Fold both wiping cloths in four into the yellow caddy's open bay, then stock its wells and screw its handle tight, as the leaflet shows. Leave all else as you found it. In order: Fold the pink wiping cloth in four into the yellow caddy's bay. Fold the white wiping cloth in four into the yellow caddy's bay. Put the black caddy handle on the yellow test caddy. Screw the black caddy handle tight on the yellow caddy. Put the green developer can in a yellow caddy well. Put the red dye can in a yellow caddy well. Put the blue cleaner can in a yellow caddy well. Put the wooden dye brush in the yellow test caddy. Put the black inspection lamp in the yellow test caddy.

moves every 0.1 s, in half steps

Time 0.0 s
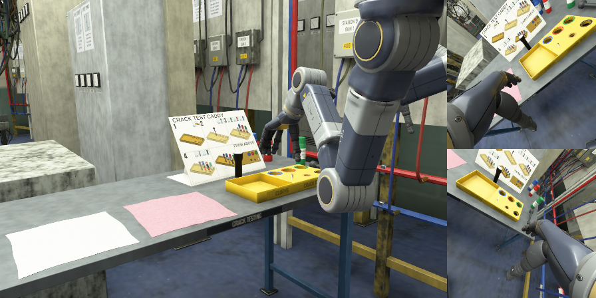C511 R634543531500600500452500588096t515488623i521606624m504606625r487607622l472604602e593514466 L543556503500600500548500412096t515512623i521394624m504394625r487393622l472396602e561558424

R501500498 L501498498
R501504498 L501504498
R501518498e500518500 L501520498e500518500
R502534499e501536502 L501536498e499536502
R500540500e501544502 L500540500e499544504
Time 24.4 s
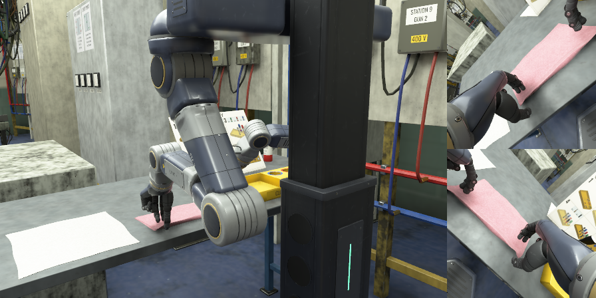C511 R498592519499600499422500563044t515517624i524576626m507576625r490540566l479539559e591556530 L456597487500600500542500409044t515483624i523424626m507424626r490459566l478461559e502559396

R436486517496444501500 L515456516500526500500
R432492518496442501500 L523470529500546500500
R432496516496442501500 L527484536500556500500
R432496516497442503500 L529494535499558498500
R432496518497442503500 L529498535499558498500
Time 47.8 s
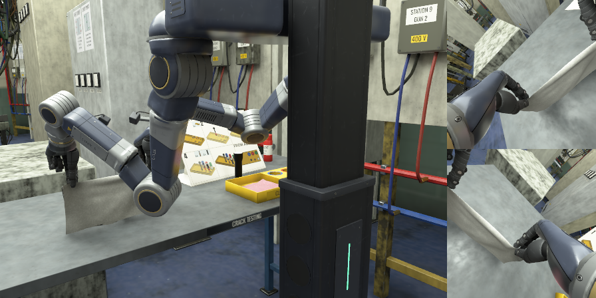C511 R440568520499600500427499569000t515537625i525548625m505549626r490543556l478542551e524540537 L396568488500600500544500410000t516463625i523451625m508451626r490457556l478458551e460567453

R567496570e571518535 L567494570
R569498569e574520530 L567496570
R567496570500500500500e574520526 L567496570
R567498570e575516520 L567496570
R567498570e575514515 L565496571501502502500
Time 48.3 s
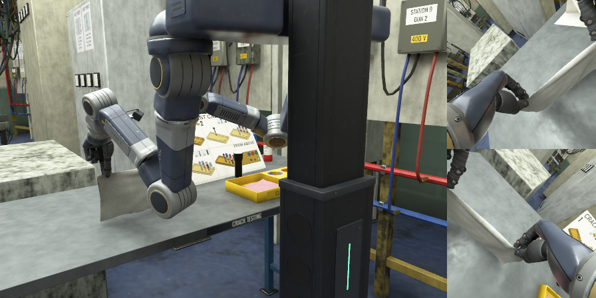C511 R456567537499600500428500569000t515537625i525548625m505549626r490543556l478542551e544546545 L412567506500600500544499410000t516463625i523451625m508451626r490457556l478458551e468568453

R566498568500502500500e574512509 L565496571
R564498567 L564498569
R557496560 L556496561
R546498549 L546498549
R526498526 L527498527
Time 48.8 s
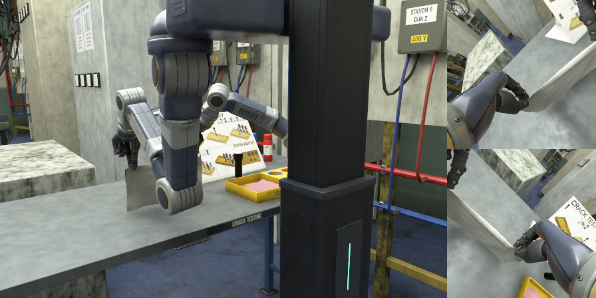C511 R472567555499600499429500570000t515537625i525548625m505549626r490543556l478542551e562549546 L428566524500600500543500410000t516463625i523451625m508451626r490457556l478458551e471568455

hold
hold
hold
hold
hold
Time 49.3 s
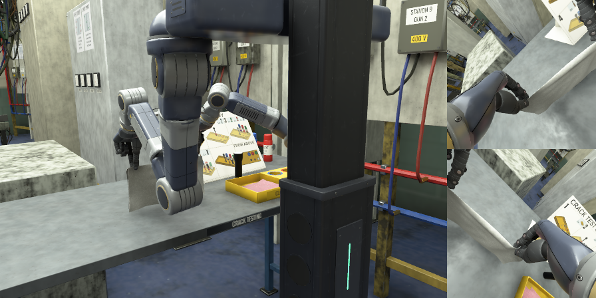C511 R473567555499600499428500570000t515537625i525548625m505549626r490543556l478542551e563549546 L428566524500600500543500410000t516463625i523451625m508451626r490457556l478458551e472568456

L499500498
L499500496
hold
hold
hold
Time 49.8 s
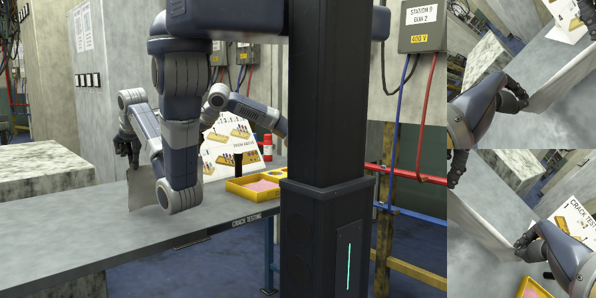C511 R473567555499600499429500570000t515537625i525548625m505549626r490543556l478542551e563549546 L428567524500600500543500410000t516463625i523451625m508451626r490457556l478458551e472568456

hold
hold
R513516481 L513516480
R527536463e527526473 L524536462
R536548452e539534461 L533546451
R540550446 L538550445
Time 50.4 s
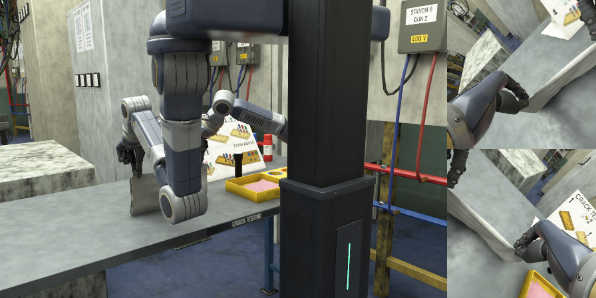C511 R477574549499600500429500570000t515537625i525548625m505549626r490543556l478542551e568554540 L433573518500600500543500410000t516463625i523451625m508451626r490457556l478458551e476571445

R540552444 L539554442
R539554447 L538556445
R539554447e546526443 L538556445
R539554447e549514454 L537554443
R539554447e550502471 L537554443
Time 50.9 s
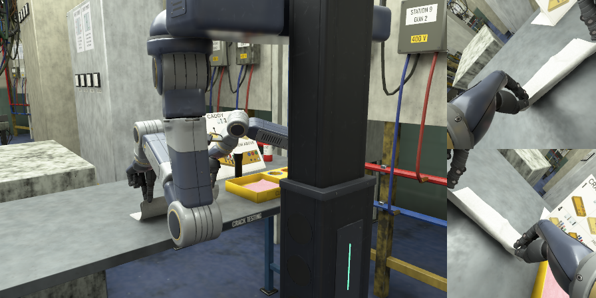C511 R487588534499600500429499570000t515537625i525548625m505549626r490543556l478542551e581563524 L443588503500600500543500410000t516463625i523451625m508451626r490457556l478458551e484571417

R539552447e547490490 L538554445
R536548452 L535550450
R532542459499500498500 L529540458
R520526475 L517524474
hold
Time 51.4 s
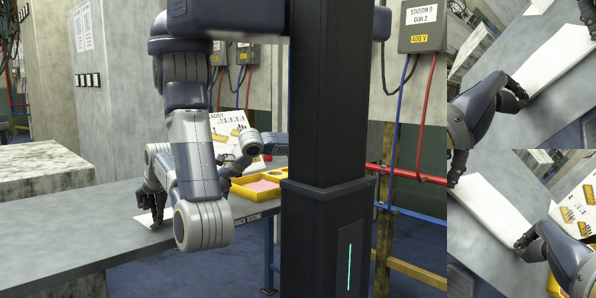C511 R495600523499600500429499570000t515537625i525548625m505549626r490543556l478542551e591560524 L451599492500600500543500410000t516463625i523451625m508451626r490457556l478458551e489563397

hold
hold
hold
L501500498500502500500
hold
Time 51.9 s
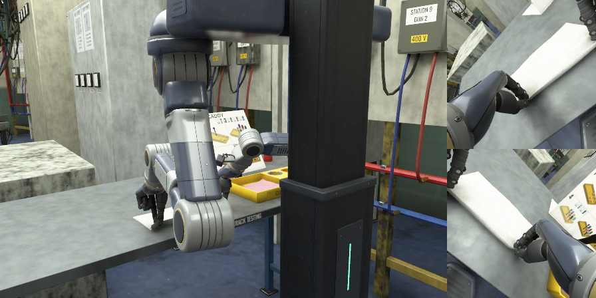C511 R495600523499600500429500570000t515537625i525548625m505549626r490543556l478542551e591560524 L451599492500600500543500410000t516463625i523451625m508451626r490457556l478458551e489563397

Rt501514495i498496498m501496497r500500501 L501500498500500500500t500485495i499505498m498506496r499500501
R504502499t500500498i500509501m502510499r500500503l501498502 L501502498t500500498i502491501m499492499r500501504l500501501
R503504497t500485499i501522501m501519500r500499506l500499505 L501504496t499515499i502478501m499480500r500502508l501502505
R505504494t500480500i501525501m500521500r500498505l501498507 L504504493t499520500i501476500m500475500r500501505l501502508
R505502490i500520498m499518500r500499503l500499505 L507502489t499518500i499482499m499482499
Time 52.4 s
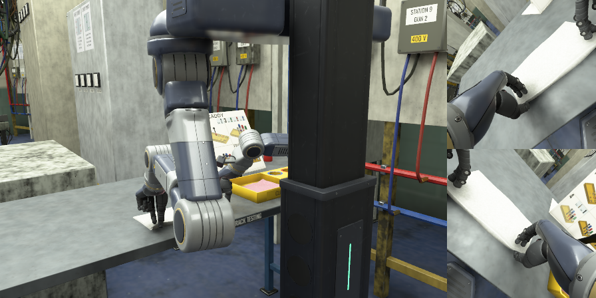C511 R496601523500600500429500570026t515525624i525566627m507566625r490542562l479540556e591559525 L451600491500600500543500410028t515475624i525432626m507432626r490459563l479461556e489563396

R508500485i498510499m500510500r500500502 L511500486t500508500m499491499r500500502
R513496481r500500502l500500502 L512496484
R517492478i499501500r500500502 L515494479r500500502
R511476482500498500500 L514494483r500500502
R502456491500496500500r500499501 L508496491
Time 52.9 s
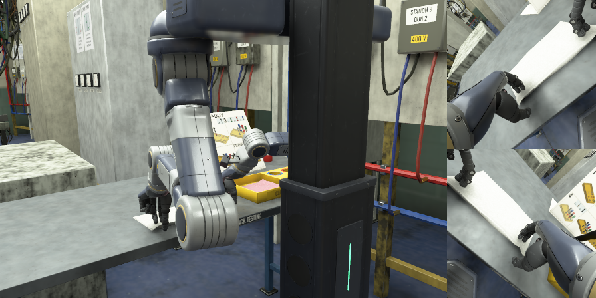C511 R499598519499600500428500570044t515517625i523576626m507576625r490541565l478539560e593558526 L454600487500600500543500410044t515483624i524424625m506423625r490459565l479461559e491559391

R480452502500482500500r500499501 L503482497500502500500
R455466511498462501500r500499501 L502458501500504500500
R438480516496448501500 L510452512500518500500
R434492517496442501500 L520466525499540498500
R432496518496440501500 L527482534499554498500
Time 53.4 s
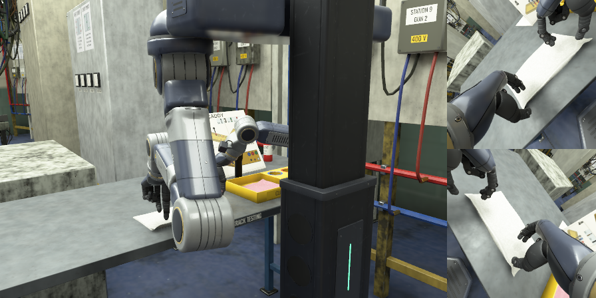C511 R487591521500600497408501540044t515517625i523576626m507576625r490540566l478539560e585558531 L457591489500600500529500404044t515483624i524424625m506423625r490459566l479461559e488562395

R432496518496442501500 L529490535500558500500
R432496518497442503500 L529494533500558500500
R434496517497442503500 L529496533500556500500
R434494517497444503500 L531496535500556500500
R432494518495444504500 L531496535499558498500
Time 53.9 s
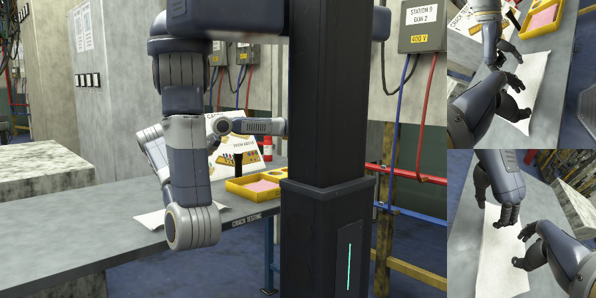C511 R469590526502600495401502486044t515517625i523576626m507576625r490540566l478539560e569545549 L464590499500600499475499403044t515483624i524424625m506423625r490459566l479461559e483570411

R440498516495450504500 L529496533499558498500
R454504514497462503500 L529496533500556500500
R473506508499476502500 L527500529502550499500
L521504523502538499500
L512504513500522500500
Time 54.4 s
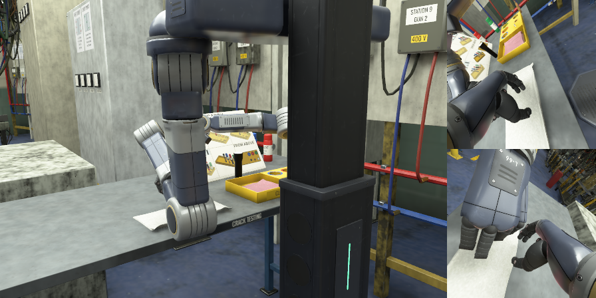C511 R458590529503600492410499457044t515517625i523576626m507576625r490540566l478539560e556540553 L471590508500600500433500426044t515483624i524424625m506423625r490459566l479461559e481572430

R501500498500500500500 L507502504500510500500
R501500498
hold
hold
hold
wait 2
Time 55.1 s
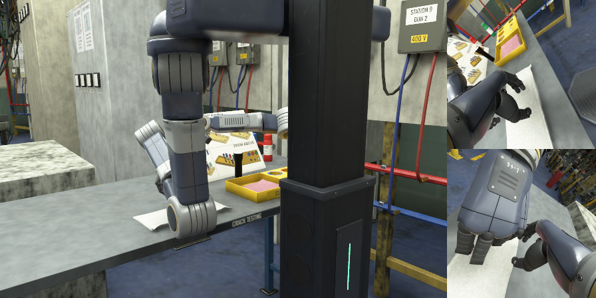C511 R458590529503600492410499457044t515517625i523576626m507576625r490540566l478539560e556540553 L472590509500600500430500429044t515483624i524424625m506423625r490459566l479461559e481572432

R499498498
R499498496
hold
hold
R501502498 L501502498
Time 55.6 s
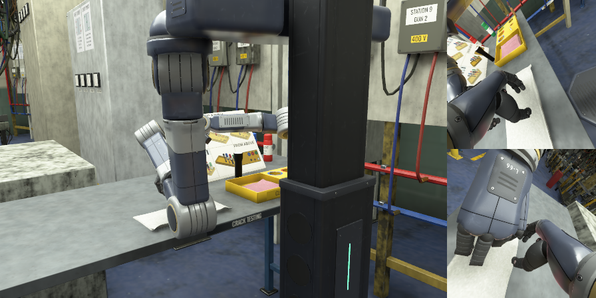C511 R458590529503600492410499457044t515517625i523576626m507576625r490540566l478539560e556540553 L472590509500600500430500429044t515483624i524424625m506423625r490459566l479461559e481572432

R503520497500498500500 L503518497500498500500
R505536496 L507536496
R505542494500498500500 L507542496500498500500
R503540495 L505540496500496500500
R501534498502498499500e496506493 L503534497
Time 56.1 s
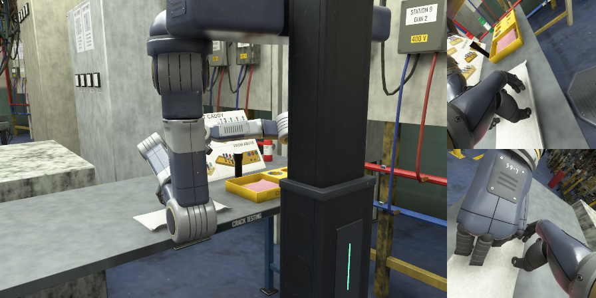C511 R459600528503600492410500455044t515517625i523576626m507576625r490540566l478539560e556544550 L473600508501600499432500427044t515483624i524424625m506423625r490459566l479461559e481572426

R501526498e497502497 L503528497
R502514499 L502516499
hold
hold
Rt500505500i500495500m500496501 Lt500495500i500503501m500503501
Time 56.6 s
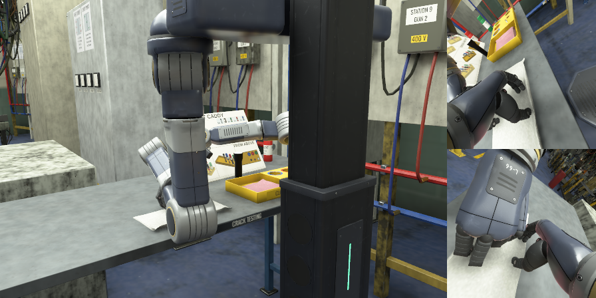C511 R459602528503600493411500455044t515517625i523576626m507576625r490540566l478539560e556544550 L473602508500600499432500427044t515483624i524424625m506424625r490459566l479461559e481572425

Rt500506500 Li500504501m500504501
Ri500494500m500495500 Lt500495500i500505500m500504500
Rt500506500i500494500m500495500 Lt500495500i500506500m500505500
Ri500494500m500495500 Li500506500m500505500
Rt500506500i500494500m500495501 Lt500495500i500506500m500505500
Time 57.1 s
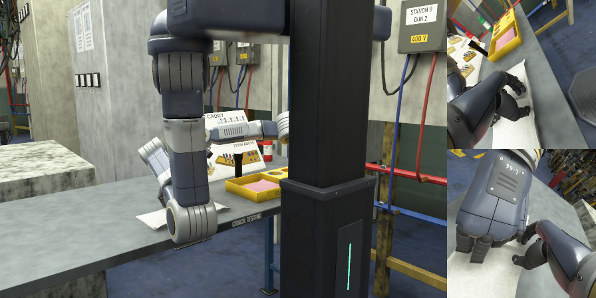C511 R459602528503600493411500455030t515522625i523566626m507568625r490540566l478539560e556544550 L474602509501600500432500427031t515478625i524431626m506431625r490459566l479461559e481572425

Rt500506499i500494499m500495500 Lt500495500i500507500m500505500
Rt500507499i500494499m500495500 Lt500495500i500506500m500505500
Rt499506500i500495500m500495500 Lt500494500i500507500m500505500
Ri500496500m500496500 Lt500494500i500507500m500505500
Rt499504500i500496500m500496500 Lt500494500i500507500m500505500
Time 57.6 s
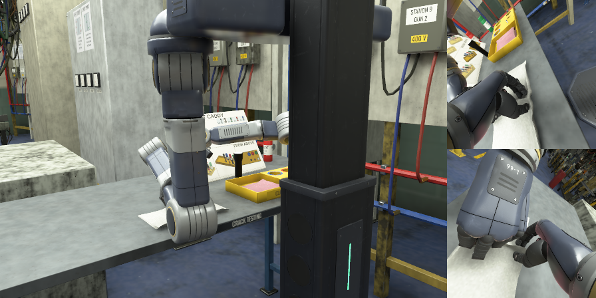C511 R459602528503600493411500455015t517529625i523558625m507560625r490540566l478539560e556544550 L474602509501600500432501427017t514471625i524440626m506439625r490459566l479461559e481572425

Rt498506499i500495500m500496500 Lt501493499i500508499m500505500
Rt498506499m500496500 Lt501493499i500508499m500505500
Rt498506500i500495500m500496501 Lt500494500i500507500m500505500
Ri500494500m500496501 Lt500495500i500501500m500505500
Rt498500499i500494499m500495500 Lt500494500m500506500
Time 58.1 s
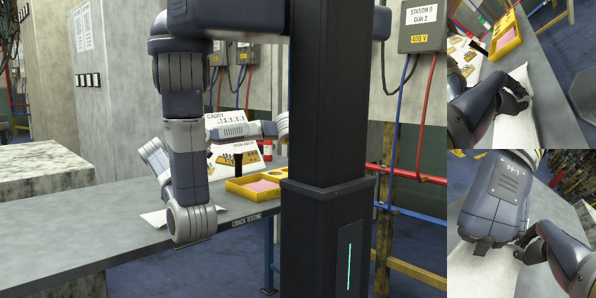C511 R459602528503600493411500455006t517532625i524553626m507554626r490540566l478539560e556544550 L473602509501600500432501427005t515466625i524446626m506445626r490459566l479461559e481572425

Rt498500499i500493498m500494500 Lt500492499m500506499
Rm500494500 L500508494t501494499i499505499m500503499
R502508501500500500500t498505499i499499500m499500500 Lt501488496i498509498m499506497r500500498l500500499
Rt498511498i498497499m499499499r500500499l500500499 Lt502483494i498511496m499508496r500500497l500500497
Rt499517496i497494498m499496498r500500497l501500497 Lt502481493i498511496m499508496r500500497
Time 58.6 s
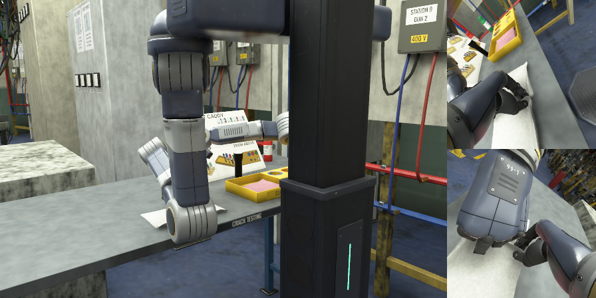C511 R459602528503600493411499455005t517530625i524550626m506550625r490540565l478539560e556544549 L473602509501600500432501427001t514464625i524448626m506448625r490459564l479461558e481572425

Rt499519495i497492497m499494497 Lr500500497l501500497
Rm499493497r500500497l501501497 Lr500500497
Rt499519494i498492497r500500497l501500497 Lr500500497l501499498
Rl500500498 Lr500500497l500500498
Rr500500497l500500498 Ll500500498
Rl500500498 Lr500499497l500500498
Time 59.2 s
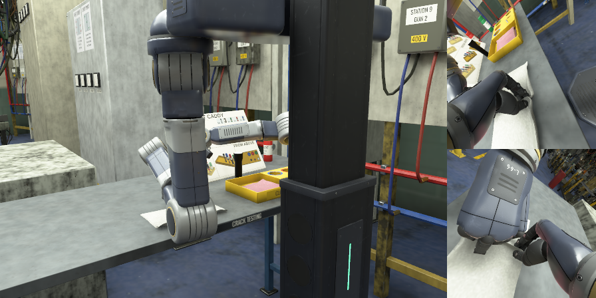C511 R459602528503600493411500455003t518531625i524549625m505549625r490540560l479539555e556544549 L473602509501600500432500427000t514464625i525449626m506448625r490460559l479460554e481572425

R502504501r500501497l500501498 L501504496l500499498
R500482500l500501498 L503482497
R500456500 L506456498r499499499l500499499
R503430503r499501499l500501499 L509430503l500499499
R508416506l500501499e505466525 L512416507r499499499
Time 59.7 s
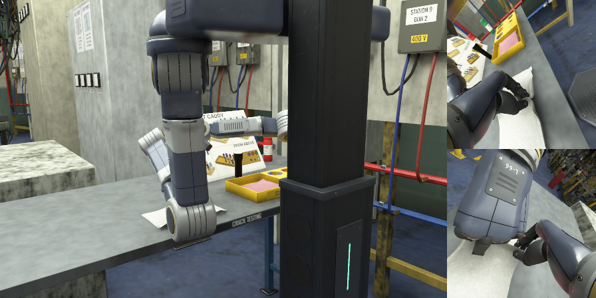C511 R459593528503600493411500455002t518532625i524549625m505549625r490541557l478541552e556541552 L474593509501600500432500427000t514463625i525450626m506448625r490458557l478459551e481572428

R514406511r500501499e509458529 L515408510r500499499
R520402517r500502499e512458528 L522404517
R534410530e526464524 L535412527
R550426542e543472519 L549428538
R568454553e561486507 L567456551500502500500e515484566
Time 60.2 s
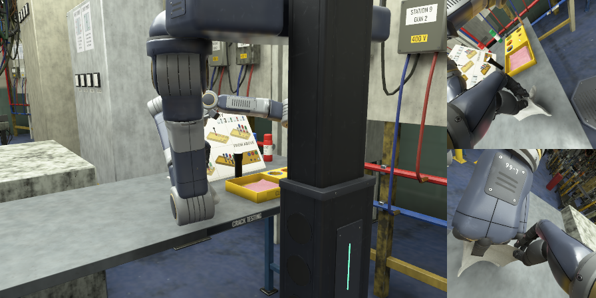C511 R465572533503600493411499455002t518532625i524549625m505549625r490543556l478541551e563532558 L480571514501600500432500427000t514463625i525450626m506448625r490457556l478458551e480571448

R581482564500502500500e574498497 L580484560500504500500e521484548
R586500566e578506487 L585502562
R584510565499502498500e572508483 L581510562
R571512556e560506484 L570512554502502499500
R555510544 L556510542
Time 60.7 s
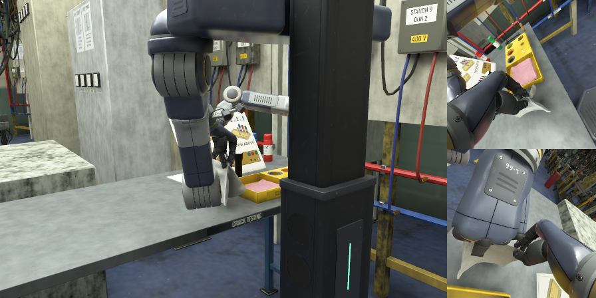C511 R487570551502600493410499457002t518532625i524549625m505549625r490543556l478541551e582533555 L503569532500600499430499429000t514463625i525450626m506448625r490457556l478458551e485567459

R530504524 L530506523
R511500507500500500500
L499502496
hold
hold
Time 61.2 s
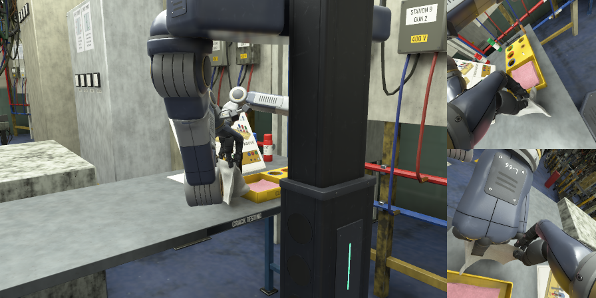C511 R491570555503600492410499457002t518532625i524549625m505549625r490543556l478541551e585533554 L507570536500600499430500429000t514463625i525450626m506448625r490457556l478458551e486566460

R499500498
hold
hold
hold
hold
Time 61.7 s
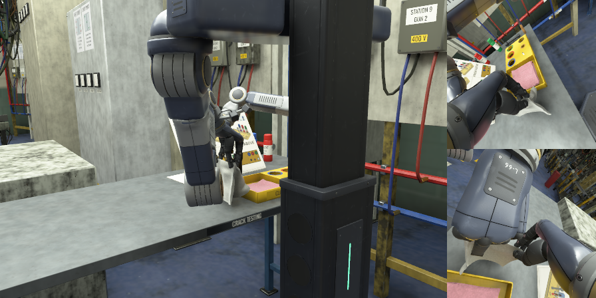C511 R491570555503600492410499457002t518532625i524549625m505549625r490543556l478541551e585533554 L507570536500600500430500429000t514463625i525450626m506448625r490457556l478458551e486566460

hold
hold
hold
hold
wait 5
R518504511 L520504511
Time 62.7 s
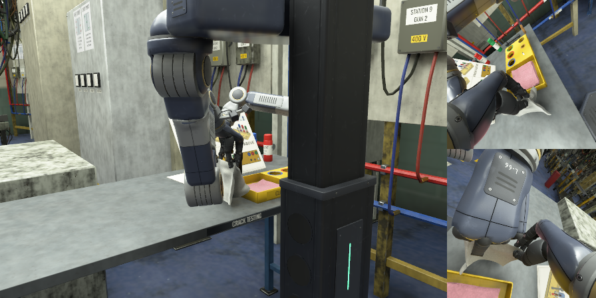C511 R491570555503600492410499457002t518532625i524549625m505549625r490543556l478541551e585533554 L507570536500600500430500429000t514463625i525450626m506448625r490457556l478458551e486566460

R539510526 L540510524
R552512535 L551512533
R555514538e533500486 L557514537
R555516538 L559516537
R555518538 L556518535
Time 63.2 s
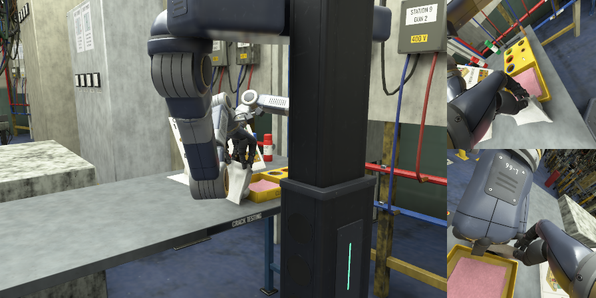C511 R505574564502600492410499457002t518532625i524549625m505549625r490543556l478541551e594535550 L520574545500600499430499429000t514463625i525450626m506448625r490457556l478458551e490563465

R552522535 L554522534
R550528535 L551528533
R549532533e517502489 L551532533
R547536532e516502489 L551536533
R547538532e510504491 L551538531
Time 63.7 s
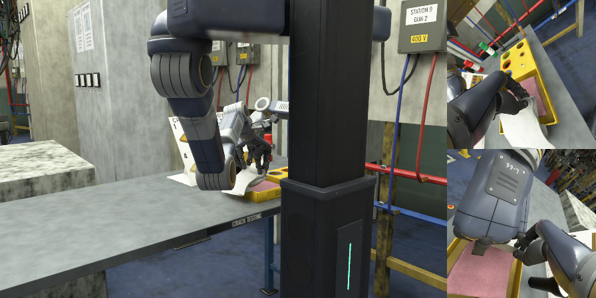C511 R519582574502600492410499457002t518532625i524549625m505549625r490543556l478541551e599536546 L534582555500600499430499429000t514463625i525450626m506448625r490457556l478458551e494560470

R547538532 L548536529
R545534531 L546536528
R540532528 L543534527
R534528523 L538530522
R528526519 L530526516
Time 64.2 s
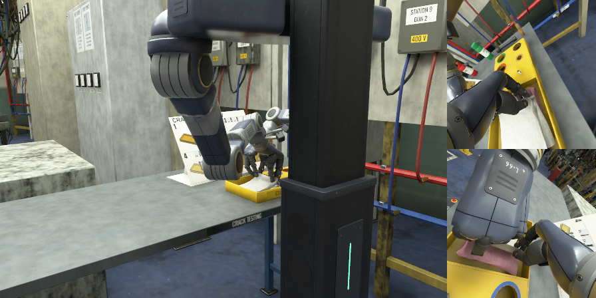C511 R530592583502600492410499457002t518532625i524549625m505549625r490543556l478541551e601538543 L545592563500600499430499429000t514463625i525450626m506448625r490457556l478458551e499554476

R524524516 L527524513
R520520513 L524522512
R512512507 L516512506
R502502501
hold
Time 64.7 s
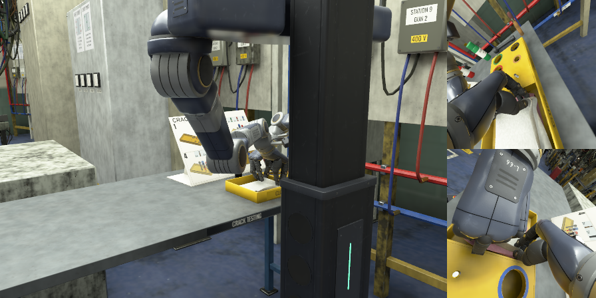C511 R535597586503600492410499457002t518532625i524549625m505549625r490543556l478541551e600539543 L550596566500600499430500429000t514464625i525450626m506448625r490457556l478458551e501552478

hold
R497496497 L499500496t502482494i496508497
R494496495t498513496i499498499m501499498r500499502l500499501 L496498493t502488496i497503498m500503498r500501502l500501501
R491494492t498504498i500508501m501508500r500499503l500499503e501494504 L493496492t501499498i499494499m500494499r500502507l501502506
R489488491t497498499i500515500m501514500r500498508l501498507 L493488490t501506499i500487500m500489500r500502505l501502505
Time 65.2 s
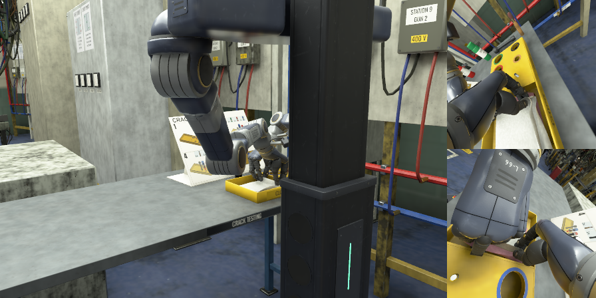C511 R534597585503600492410499457004t517532625i523549625m506553625r490542558l478541552e600539543 L549596566500600500430500429001t514463624i523447626m506446625r490459559l478460553e500552478

R492470494t497497499i501516500m500513500r500499505 L493464490t501509500i500487500m500489500r500501503l500501503
R494454495i500512498 L488442489t501508501r500500502l500500502
R485438500502496501500t500498500i500505499m500502500r500500502l500500502 L462444472500502500500t500503500i500498499m500498500r500500502
R468428503505490503500e490468530 L435458450i500501500r500500502e478532469
R447434505507484502500i500499500r500500502 L419478438500504500500i500501500r500500502l500500502e472540454
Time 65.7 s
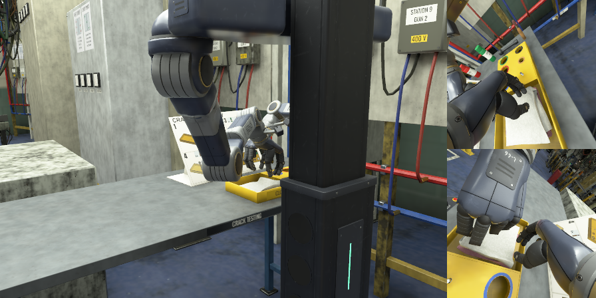C511 R530584586502600494411499454021t515529624i524565625m506565625r490541564l478539559e600534547 L541584560501600500429500429020t515471624i524436625m506435625r490460563l478461557e497557473

R438444508507482504500 L412490434500504500500r500500502
R444458508506484505500r500499501 L411498432498504501500r500500502
R460470506505488503500r500499501 L411498432498504501500l501500501
R480484502 L413498432498504501500
R493494498502498501500 L413498432498506501500
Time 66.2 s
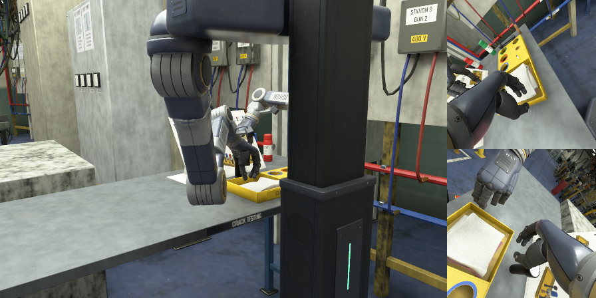C511 R517574588500600499418500443021t515529624i523564625m506564625r490540566l478539559e592528554 L520583544501600500427501432020t515471624i523436625m506436625r490460566l479461559e487567459

L413498432
L411498432498504501500
L409498431498504501500
R499498498 L411498431498504501500
L411498432500504500500
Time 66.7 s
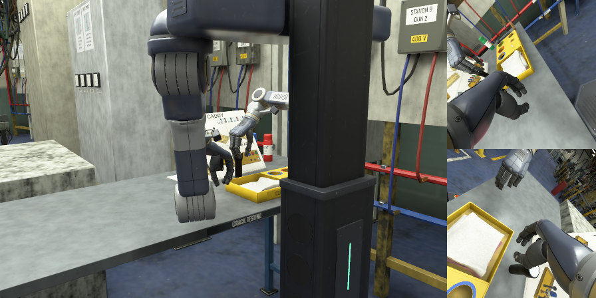C511 R517574588499600500418500443021t515529624i523564625m506564625r490540566l478539559e592528554 L496582526501600500424501435020t515471624i523436625m506436625r490460566l479461560e481571445

L412498434500504500500
L411498432499506502500
L413498432
L416498435498504501500
L422498440
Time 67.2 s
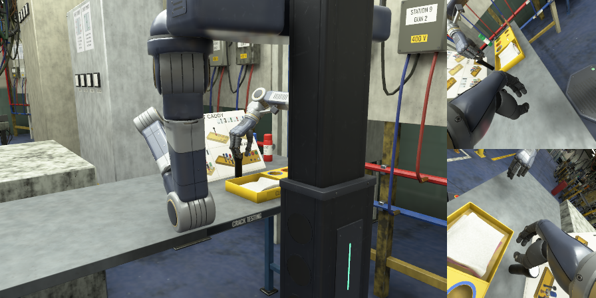C511 R517574588499600500418500443021t515529624i523564625m506564625r490540566l478539559e592528554 L471581506500600500422500438020t515471624i523436625m506436625r490460566l479461560e480572438

L438498454500504500500e485500500
L460498470e475500493
L473500479e471500488
L478500482e473500485
L478498483e473500485
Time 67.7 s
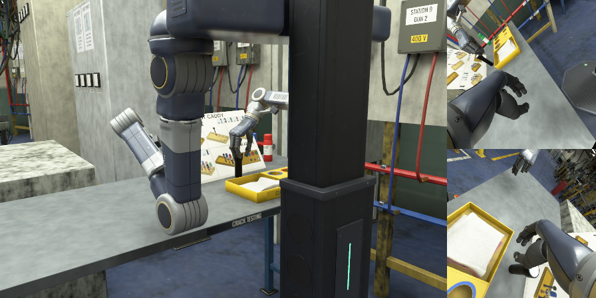C511 R517574588499600500418500443021t515529624i523564625m506564625r490540566l478539559e592528554 L460581498500600500420500439020t515471624i523436625m506436625r490460566l479461560e474572435

L478498483e473498485
L478500482500502500500e472498483
L478500482e474496483
L472498477e468494478
L462498470500502500500e460492470
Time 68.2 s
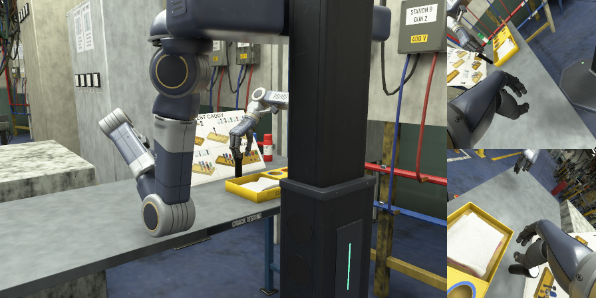C511 R517573588499600500418500443021t515529624i523564625m506564625r490540566l478539559e592528554 L454581494500600500420500440020t515471624i523436625m506436625r490460566l479461560e467571430

L456500463e456490465
L453500460e458488464
L450498458500502500500e458486464
L450498458e456482465
L464498471498502501500e470486476
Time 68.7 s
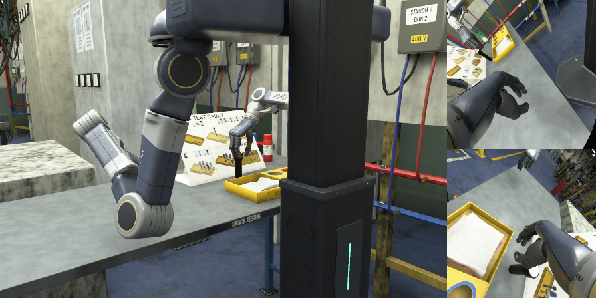C511 R517574588499600500418500443021t515529624i523564625m506564625r490540566l478539559e592528554 L441581484500600500419500442020t515471624i523436625m506436625r490460566l479461560e457568420

L486498487e485494492
Le496498499
hold
hold
hold
Ri500501501
